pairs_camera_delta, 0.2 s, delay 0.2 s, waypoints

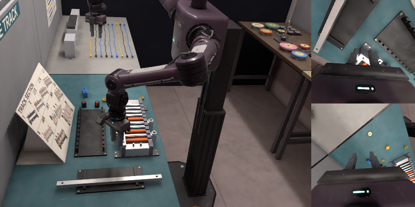R -347 -400 1713, -8 84 54, 93 25 -25, 40. L -160 155 1212, -8 84 54, -71 -43 56, 34. Base. Camera 898, 8 -84 -53

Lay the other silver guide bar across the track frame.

R: position x=+0 y=+1 z=+0 rotation rx=-0.5 ry=-0.1 rz=+0.1 | L: position x=+2 y=+34 z=-48 rotation rx=-1.4 ry=+12.5 rz=+8.1 | base forward=+1 left=-1 turn_left=+0.0
